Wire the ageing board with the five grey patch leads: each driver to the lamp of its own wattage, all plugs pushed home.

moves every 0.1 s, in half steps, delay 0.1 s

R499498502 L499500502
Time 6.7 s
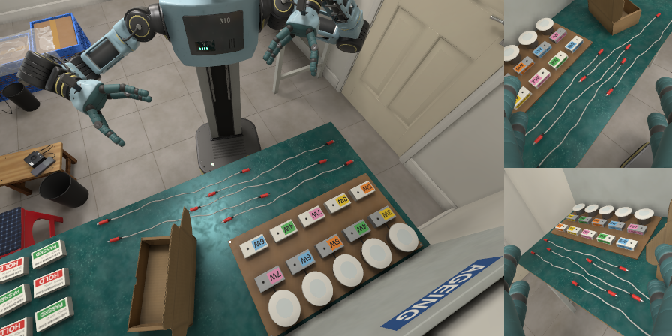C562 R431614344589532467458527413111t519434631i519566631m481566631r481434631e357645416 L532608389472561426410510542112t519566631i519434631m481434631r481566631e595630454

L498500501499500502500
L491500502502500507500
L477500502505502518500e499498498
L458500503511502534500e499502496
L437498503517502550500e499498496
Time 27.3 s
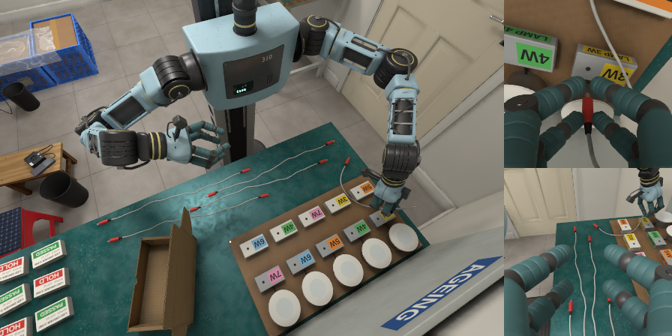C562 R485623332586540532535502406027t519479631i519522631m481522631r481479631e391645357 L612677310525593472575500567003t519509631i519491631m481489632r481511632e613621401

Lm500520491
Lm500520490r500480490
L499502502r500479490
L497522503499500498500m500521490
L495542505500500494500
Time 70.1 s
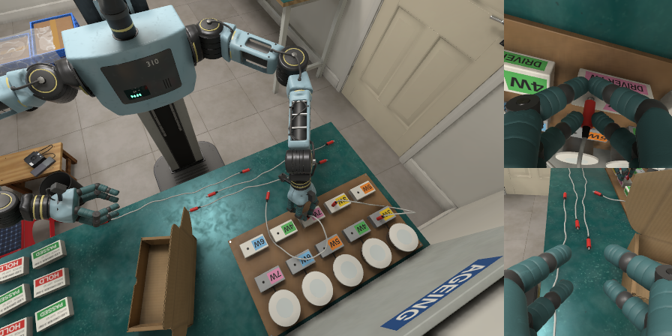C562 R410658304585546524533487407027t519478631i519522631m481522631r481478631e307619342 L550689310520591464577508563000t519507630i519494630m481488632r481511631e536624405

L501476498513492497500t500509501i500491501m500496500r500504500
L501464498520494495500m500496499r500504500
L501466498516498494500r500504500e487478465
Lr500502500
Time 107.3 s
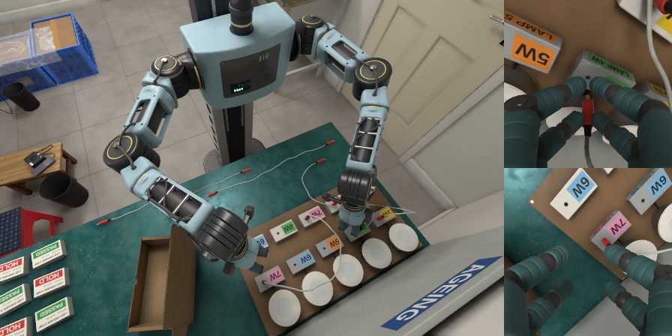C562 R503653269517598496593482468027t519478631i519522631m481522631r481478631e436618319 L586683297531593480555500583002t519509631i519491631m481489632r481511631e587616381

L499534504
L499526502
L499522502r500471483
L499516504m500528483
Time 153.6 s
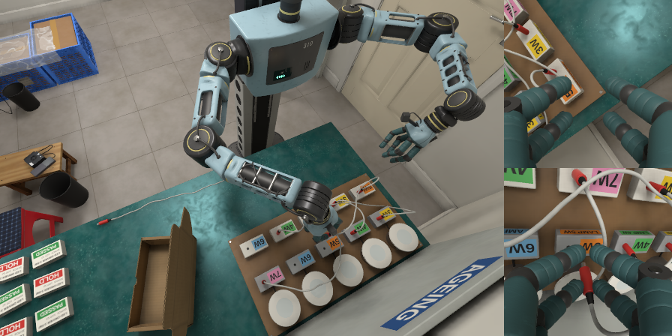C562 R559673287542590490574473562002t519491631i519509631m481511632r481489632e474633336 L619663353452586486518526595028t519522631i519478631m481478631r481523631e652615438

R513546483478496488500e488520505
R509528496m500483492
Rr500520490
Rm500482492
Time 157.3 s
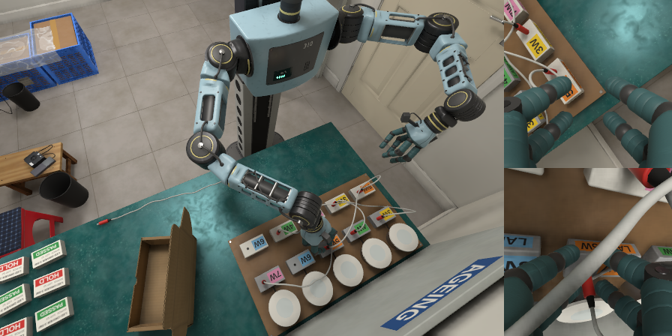C562 R562688286537591479573486567014t519485631i519515631m481515630r481485630e475638337 L619663353452586486518526595028t519522631i519478631m481478631r481523631e652615438

R504470501488502530500m500501501
R504474501489500526500
hold
R499490502
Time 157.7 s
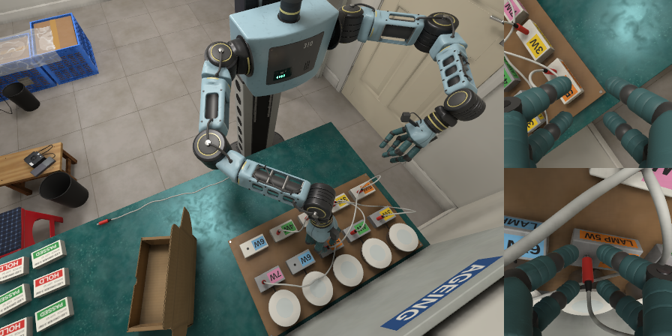C562 R562685286525593474574498567014t519485631i519515631m481516631r481484631e480635336 L619663353451586486518526595028t519522631i519478631m481478631r481523631e652614438

hold
hold
hold
R502504499t500505500i500495500m500495500r500504501
R505508497
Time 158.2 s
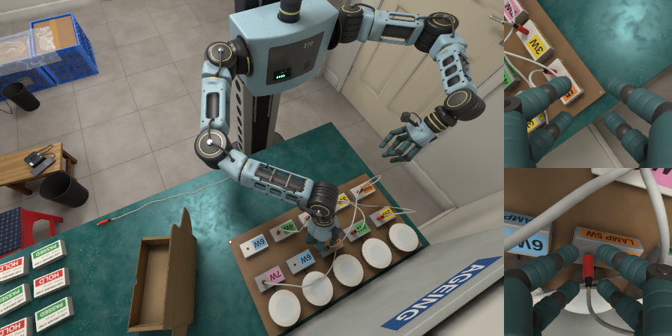C562 R562684285524593474574500567012t519486631i519514631m481515631r481485631e481635336 L619663353452586486518526595028t519522631i519478631m481478631r481523631e652614438

R505508497t500505500i500495500m500495500r500504500
R502506499t500505500i500495500m500495500r500505500
Rt500505500i500495500m500495500r500506500
Rt500505500i500495500m500495500
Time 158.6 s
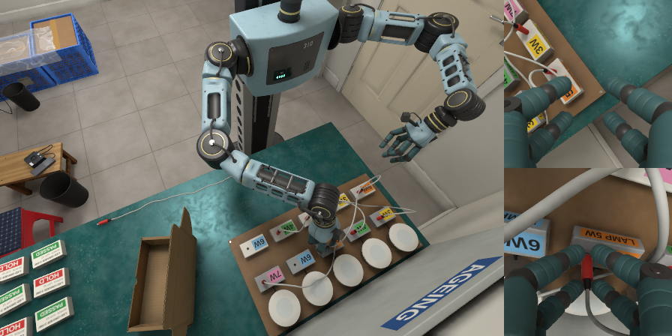C562 R563686285524593474574500567000t519492631i519508631m481510631r481490631e482635336 L619663353451586486518526595028t519522631i519478631m481478631r481523631e652614438

Rt500505500i500495500m500500499r500500499
Rt500505500i500494500m500500499
Rt500506499i500493499r500500499
Rt500504498i500494497m500494498r500506498
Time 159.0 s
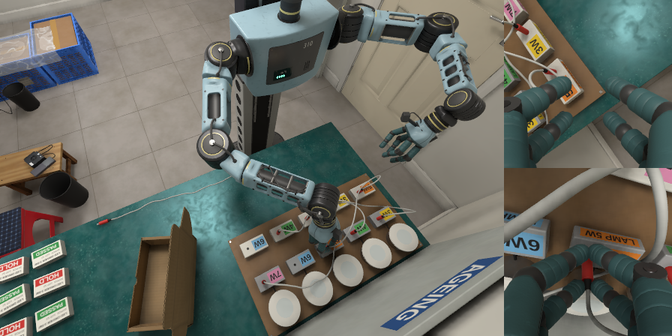C562 R563686285524593474574500567000t519495632i519507633m481510631r481489631e482635336 L619663353451586486518526595028t519522631i519478631m481478631r481523631e652614438

R498500501t500507496i500488494m500489496r500511496
R498506501t500510494i500484491m500484494r500516494
R495510503t500511495i500484492
R495516503t500510495i500484492
R495522505
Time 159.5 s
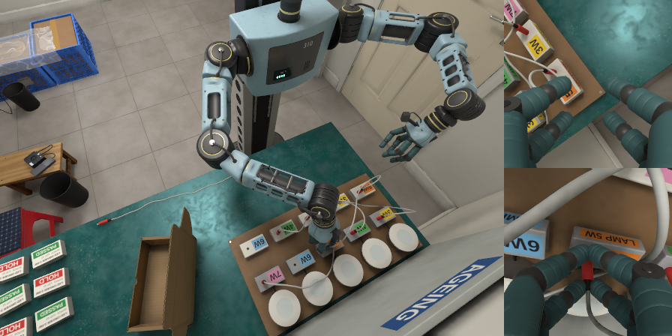C562 R563686285525593473574500567000t519495631i519506632m481509631r481491631e481635336 L619663354451586486518526595028t519522631i519478631m481478631r481523631e652614438

R493526502m500485493
R493528502
R495524503
R495522503
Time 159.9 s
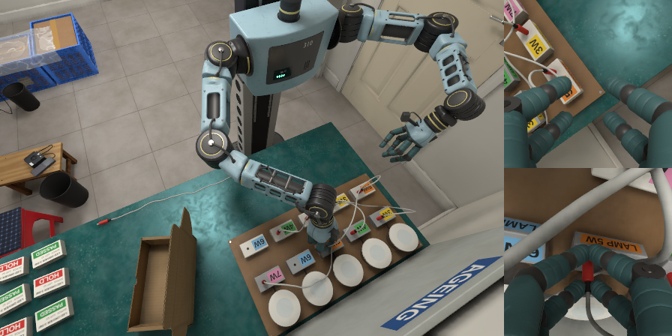C562 R562688285525593473574500567000t519496631i519506632m481508631r481491631e481636336 L619663354451586486518526595028t519522631i519478631m481478631r481523631e652614438

hold
R495514503t500508496i500487493m500488495r500512495
R495502503t500498499i500498497m500498498r500502498
R495494503t500487500i500511499m500510500r500491500
R497492503t500483500i500515499m500513500r500487500
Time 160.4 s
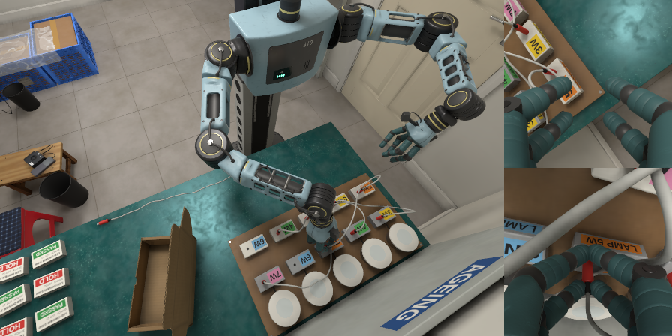C562 R562688285525593473574500567000t519492631i519508631m481510630r481489630e481636336 L619663353451586486518526595028t519522631i519478631m481478631r481523631e652615437

R497490503i500514500m500514500r500487500
Rm500508500r500492500
Rm500503500r500497500
hold
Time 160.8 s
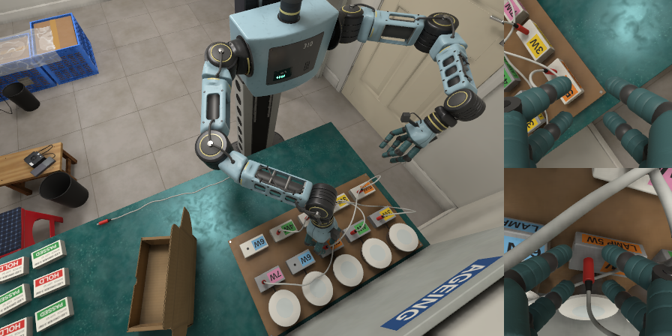C562 R562687286524593474574500567027t519478631i519521631m481523631r481478631e480636336 L619663353452586486518526595028t519522631i519478631m481478631r481523631e652614438

hold
R498484501504504499500 L485502508501498502500
R495466503509508498500e507482496 L466504518500496506500
R485434508518516496500e500468494 L433508532503492513500
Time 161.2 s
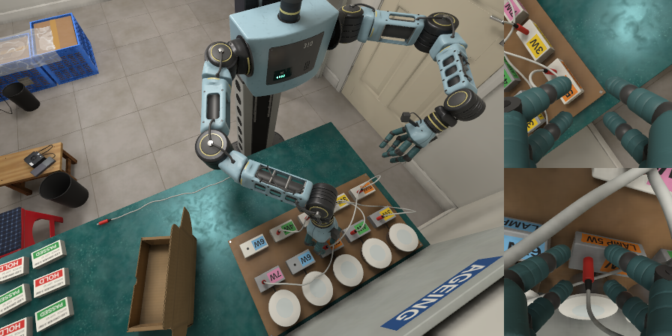C562 R562685286524594475576498565028t519478631i519522631m481522631r481478631e481635336 L617664354451586486517525595028t519522631i519478631m481478631r481523631e652615438

R475408516526522495500 L405510545504490518500
R455392529533528492500 L380512552504488522500
R439390539538532492500 L365512554506486524500
R422398549539532492500 L357512552505486526500e503512513
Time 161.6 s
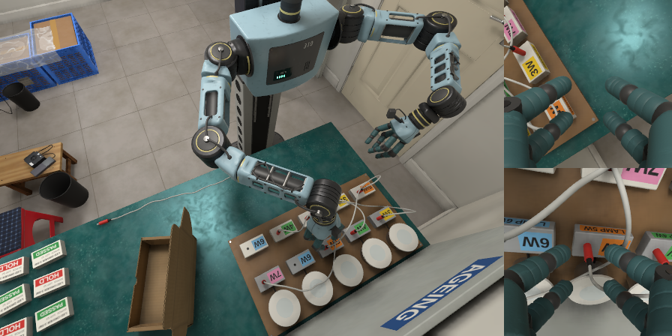C562 R558672288525596484582488555028t519478631i519522631m481522631r481478631e477629335 L604665360444582484510525596028t519522631i519478631m481478631r481523631e654617444

R412410557541532493500 L352508547507486529500e500508500
R402420562541532493500 L350506542507484529500
R397430567543534493500 L349504538507484529500
R392438570543534493500 L348502531505484528500
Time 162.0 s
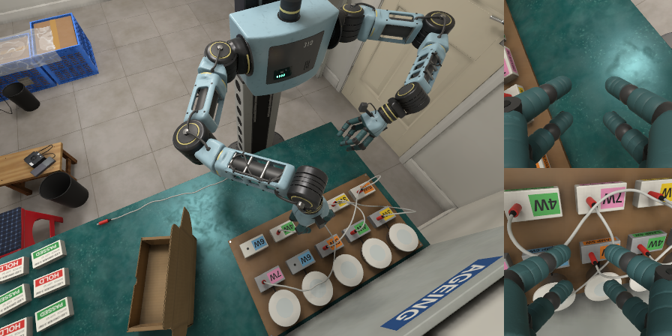C562 R544658298528596500590474536028t519478631i519522631m481522631r481478631e464626337 L581666367435574482498522598028t519522631i519478631m481478631r481523631e654618443

R389446571543534493500 L348500527505486528500e488504447
R387452573543532493500 L345498520505486528500
R386456575542532491500 L345496514505484528500
R386460577542532491500 L345494507507484529500
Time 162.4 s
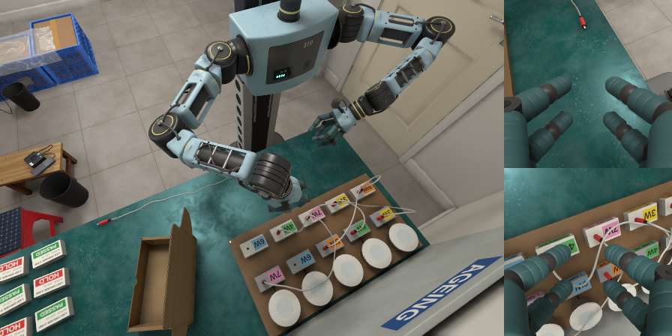C562 R527649309534593516592464511028t519478631i519522631m481522631r481478631e448626343 L556667371427564478487518598028t519522631i519478631m481478631r481523631e651618433

R386464577542532491500 L346492502505484528500e435454381
R383468578543532493500 L347492498505486528500e427470381
R383470578543532493500 L346492493505488528500e425536388
R383472580543532493500 L347492485505488528500e424608405
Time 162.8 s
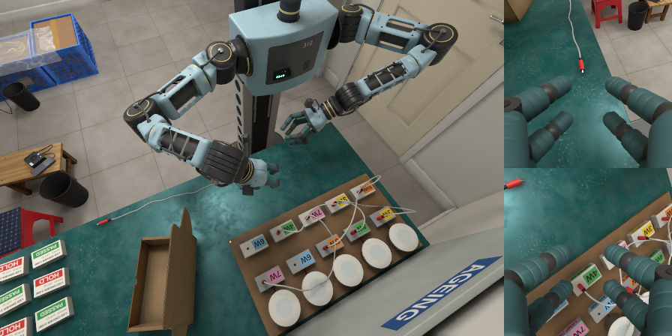C562 R507643323545584530590459483028t519478631i519522631m481522631r481478631e431622356 L529666370420553473475511596028t519522631i519478631m481478631r481523631e640614415

R385472579543532493500 L350488473505484528500e416646419
R389476580541532493500 L358488457504482530500e406648435
R395478575539530492500e442456621 L371490448505482528500e398630447
R413482561533526494500 L398496449502486523500e412596464
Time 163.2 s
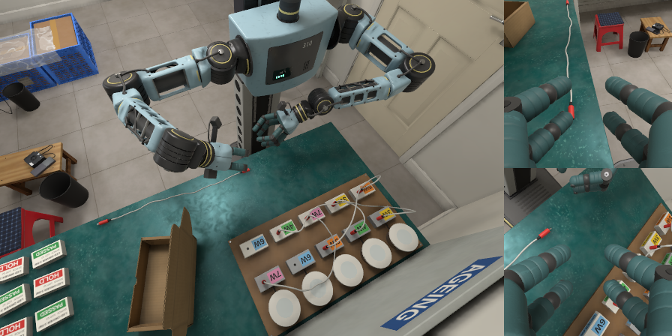C562 R492640334553576538584461462028t519478631i519522631m481522631r481478631e418614376 L508664366415544470468504595028t519522631i519478631m481478631r481523631e626635402

R436486545524518496500 L429500458502488517500
R464492527515510498500 L462500473
L485502486
hold
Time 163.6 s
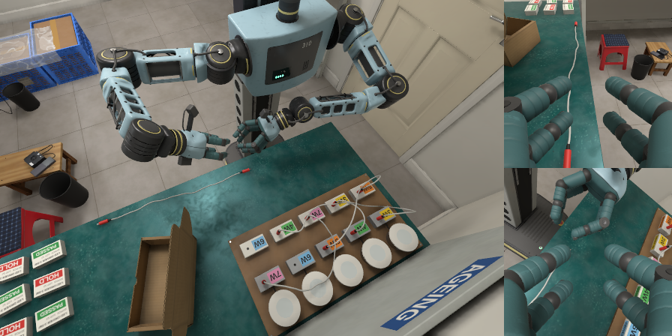C562 R482638341559569541578464448028t519478631i519522631m481522631r481478631e415611386 L496664360414537465463500593028t519522631i519478631m481478631r481523631e618643400

hold
hold
L499498502
B500498500
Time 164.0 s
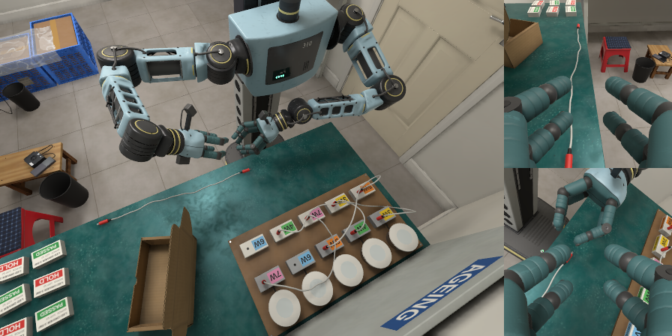C562 R481638341559569542578465448028t519478631i519522631m481522631r481478631e415611386 L496664359414536465462500593028t519522631i519478631m481478631r481523631e617644400

B500493500
B500486500
B500478500
R496500501 B500471500
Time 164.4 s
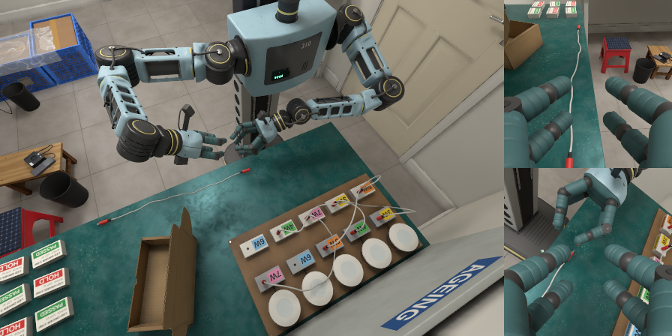C562 R479637340559569542578465448028t519478631i519522631m481522631r481478631e410611383 L493664358414536465462500593028t519522631i519478631m481478631r481523631e612644397

B500464500
B500458499
B500453499
B500448499
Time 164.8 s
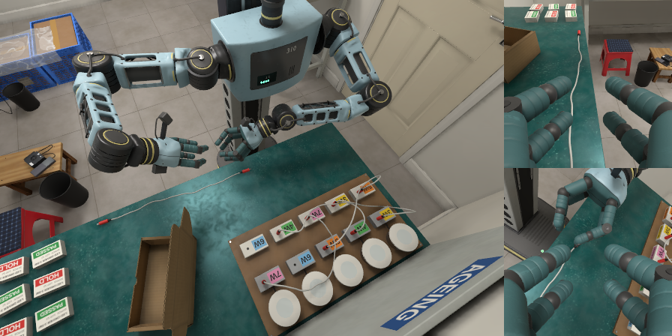C562 R464637332559569542578465448028t519478631i519522631m481522631r481478631e395611376 L479664350414536465463500593028t519522631i519478631m481478631r481523631e597644389

B501444500
B501440500
B500438499
B500437499
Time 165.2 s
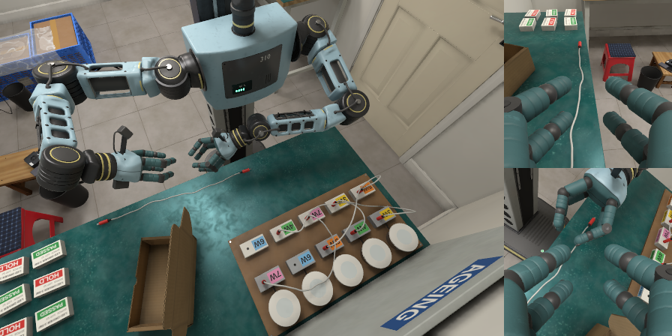C562 R442637321559569542578465448028t519478631i519522631m481522631r481478631e373611365 L457664339414536465463500593028t519522631i519478631m481478631r481523631e575644378

B500436499
B500436500
B500438499
B501441499
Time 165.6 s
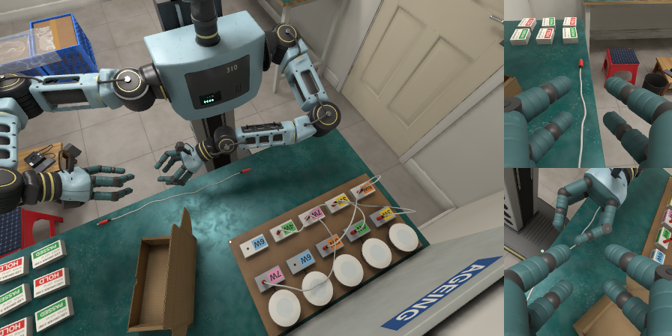C562 R418637309559569542578465448028t519478631i519522631m481522631r481478631e349611353 L433664327414536465463500593028t519522631i519478631m481478631r481523631e551644366

B500444499
B500447500
B500452500
B500458500
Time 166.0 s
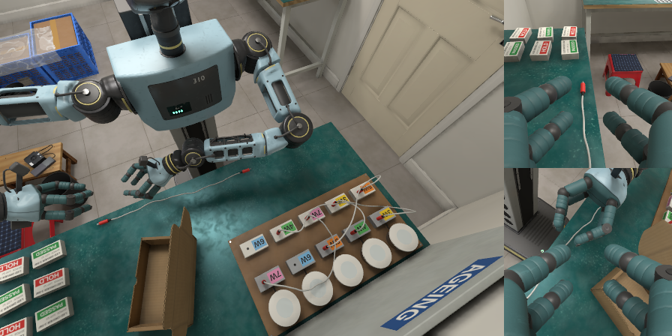C562 R397637299560569542577465448028t519478631i519522631m481522631r481478631e329611343 L412664317413536465463500593028t519522631i519478631m481478631r481523631e531644356

B500464499
B500470499
B500478500
B500485500
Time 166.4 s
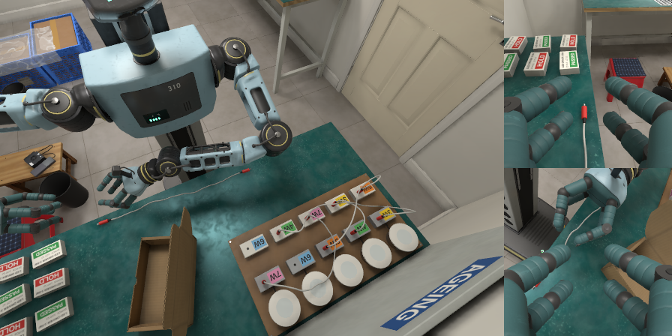C562 R384638292560569541577465447028t519478631i519522631m481522631r481478631e317611337 L399664310413536466463500593028t519522631i519478631m481478631r481523631e520644350

hold
hold
hold
hold
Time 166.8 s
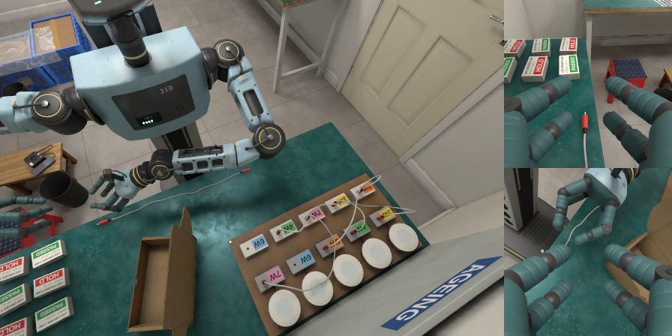C562 R382637291560569541577465447028t519478631i519522631m481522631r481478631e316611337 L397664309413536466463500593028t519522631i519478631m481478631r481523631e518644349

hold
L492508498
L486518496
L476536489
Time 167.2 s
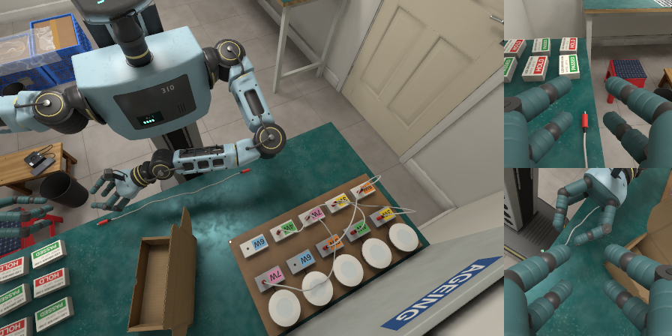C562 R381638291560569541577465447028t519478631i519522631m481522631r481478631e316611337 L396665309413536466463500593028t519522631i519478631m481478631r481523631e517644349

L467554485500498500500
L460572481
L457582482500496500500
L459588483
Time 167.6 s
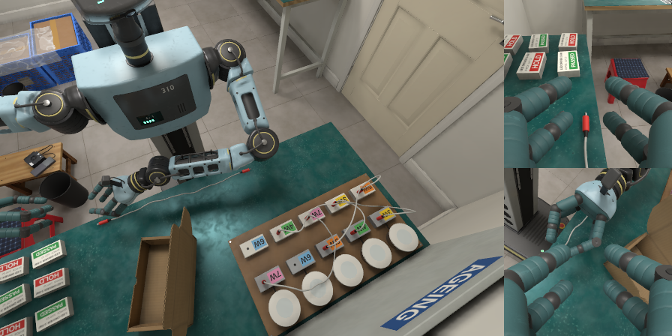C562 R381637291560569541577465447028t519478631i519522631m481522631r481478631e316611337 L391674306413536465463500593028t519522631i519478631m481478631r481523631e510651348

L464590486t500496500i500504500m500504500r500495500
L470592488t500495499i500506498m500506498r500493498
L476588489498498499500t500495500i500504500m500504500r500495500e455538513
L483572493t500495500i500504500m500504500r500495500e464530511
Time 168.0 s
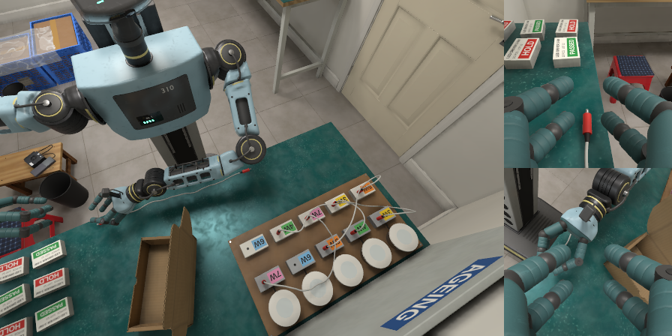C562 R381637291560569541577465447028t519478631i519522631m481522631r481478631e316611336 L385688303414536465462500592021t519519631i519482630m481482630r481518631e502658350

L490552497i500503501m500503501r500496501e475522510
L496532501500498500500t500495500i500504500m500504500r500495500e486514506
L499514502t500495500i500504500m500504500r500495500
Lt500495500i500505500m500505500r500494500
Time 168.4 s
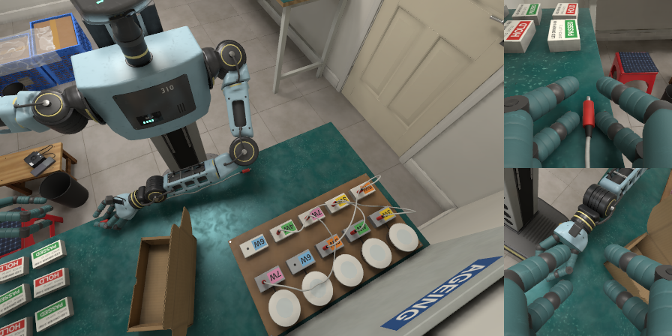C562 R381637291560569541577465447028t519478631i519522631m481522631r481478631e316611336 L383697303414536464461500592012t519513631i519486631m481485631r481513631e499661352

L501502502t500495500i500504500
L500494500t500495500i500505500m500506500r500494499
L500482500t500495500i500505500m500501499r500498499
L500464500i500505500m500500499
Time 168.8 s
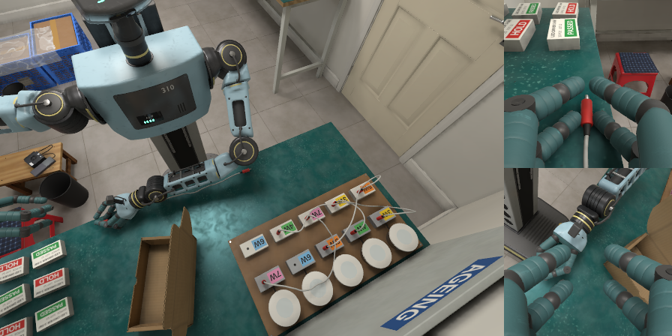C562 R381638291560569541577465447028t519478631i519522631m481522631r481478631e316611336 L383696303414536463461500592000t519506631i519491631m481487632r481512632e499661351

L501446502t500503500i500499500m500504499r500497499
L501442502i500499500m500506499r500497499
L501450504m500507499r500496499
L501466502m500507499
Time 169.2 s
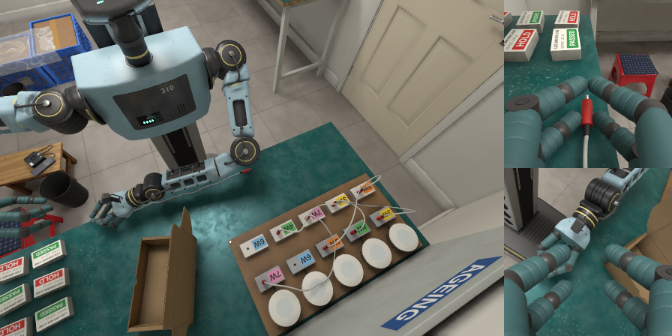C562 R382637291560569541577465447028t519478631i519522631m481522631r481478631e316611336 L383689303414536463461500592002t519509631i519491631m481487632r481512632e501658350

L501482502m500507498r500495498
Lm500507498
Lm500507498r500494498
Lm500508497r500493497
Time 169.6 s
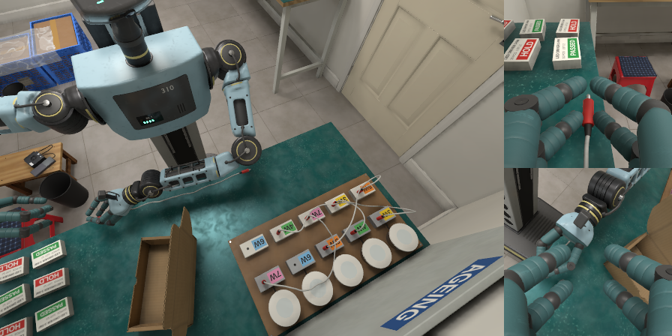C562 R381637291560569541577465447028t519478631i519522631m481522631r481478631e316611336 L383686303414536463461500592002t519509631i519491631m481488632r481512632e501657349

Lr500492497
Lm500508497
Lm500509497r500491497
L503500503m500509496r500491496
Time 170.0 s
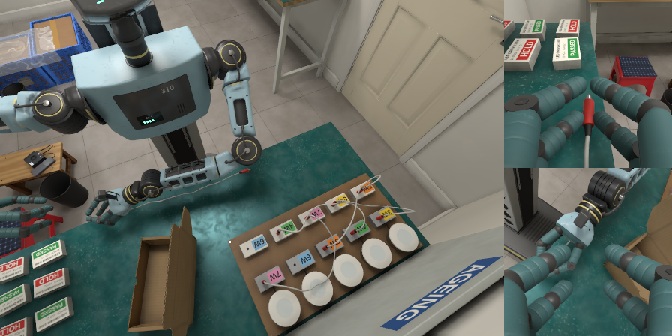C562 R381637291560569541577465447028t519478631i519522631m481522631r481478631e316611336 L383686303414536463461500592002t519509631i519491631m481489632r481512632e501657349

Lr500490496
Lm500510496
Lm500510496r500489496
L501498502
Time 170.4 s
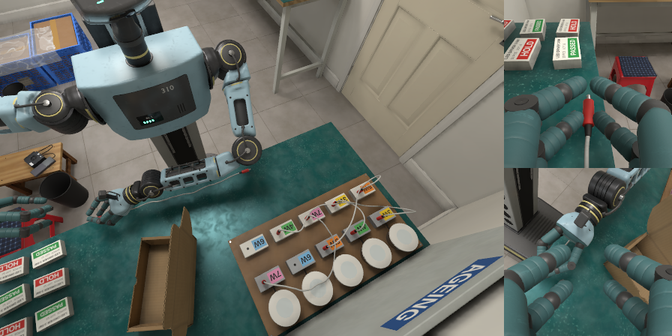C562 R381637291560569541577465447028t519478631i519522631m481522631r481478631e316611336 L383686303414536463461500592002t519509631i519491631m481489632r481512632e502657350

Lm500511495r500488495
hold
R505500504 L504494507499502498500r500487495
R512502503502502499500 L512488516498504493500
R523508500504504499500 L528474528495510486500m500512495r500486494e532452482
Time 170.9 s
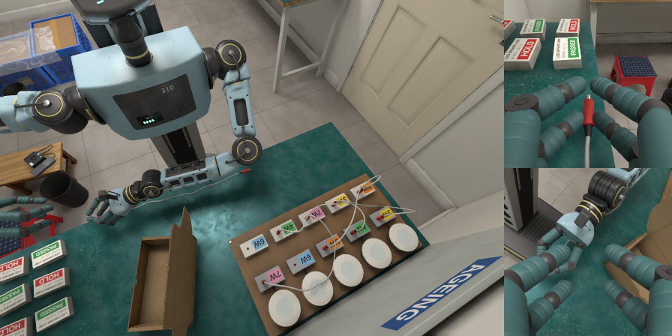C562 R382638291560569541577465447028t519478631i519522631m481522631r481478631e316611336 L384685303414537464461501592002t519509631i519491631m481489632r481512632e503657349

R535514499509508498500 L546456546492516477500e551414472
R546520498513510497500 L563444557489522470500m500513494r500486494e565376468
R553526496516514496500 L578436565487526463500r500485494
R555530496516514496500 L588436564488530461500
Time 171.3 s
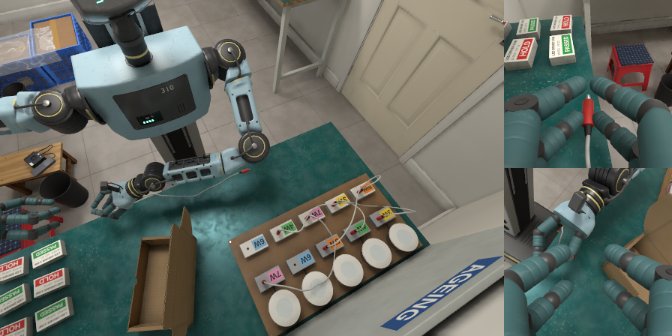C562 R388641290563565543574467441028t519478631i519522631m481522631r481478631e316612333 L393678310417547470471511595002t519509631i519491631m481489632r481512632e512641345

R555532496516514496500 L596438559486530459500m500514494r500484493
R554534498515514498500 L604440553486530459500
R552536498515514498500 L610444547486530459500
R553538496516514496500 L614448539488530459500
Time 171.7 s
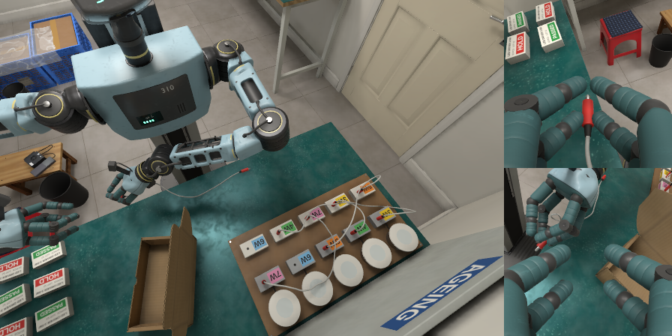C562 R396645289567561544569471434028t519478631i519522631m481522631r481478631e318614329 L406670318423560477488522597002t519509631i519491631m481489632r481511632e522612347

R551540495516516496500 L616450532488530459500m500515493r500483492
R551542497516516496500 L617454526488532459500
R551542497516516496500 L619460520488532459500m500516493
R548542499515514498500 L621466512488532459500r500482492
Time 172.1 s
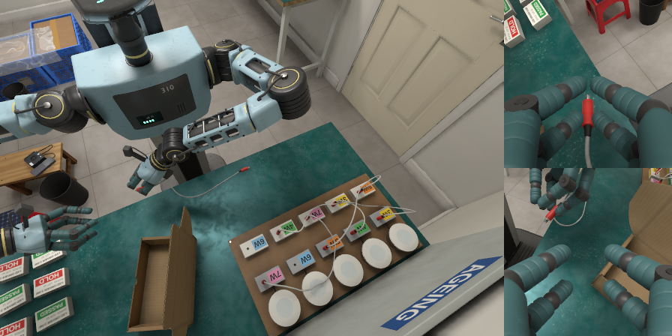C562 R405653288572554543562477425028t519478631i519522631m481522631r481478631e319616325 L428662322437576484511530595002t519509631i519491631m481489632r481511632e531599357

R546540498515514498500 L623472505486532459500
R538536498513512497500 L626478495486532459500m500517492r500482491e541488557
R532528498509510496500 L625484489486530459500
R521518499 L626488480486530459500r500481491
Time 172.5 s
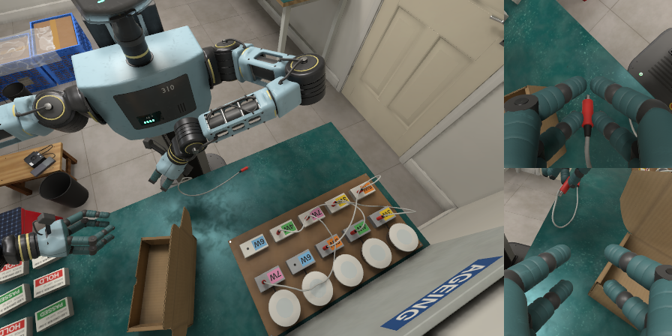C562 R411658287575550543557481420028t519478631i519522631m481522631r481478631e321619321 L445659322450586486531533589002t519509631i519491631m481489632r481511632e539598367

R512510501502504499500 L625494474487530457500m500518492
L623500467487530457500
L621506460487530457500m500519491
L618514455486528459500r500480490e505494514
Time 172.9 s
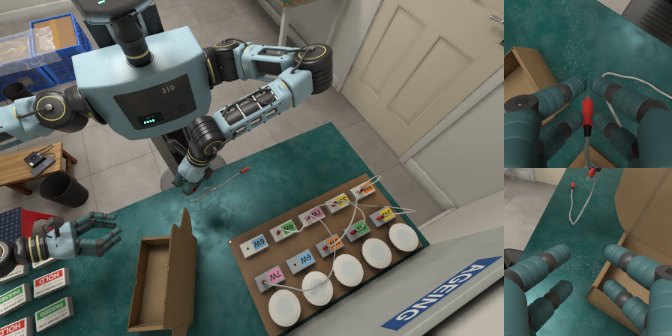C562 R413660287577549542556482419028t519478631i519522631m481522631r481478631e321619320 L465658318468594486552530580002t519509631i519491631m481489632r481511632e543598372

L616520449486530459500
L611528443486528459500
L605534435487530457500m500520491
L596542429485528456500m500520490r500479490
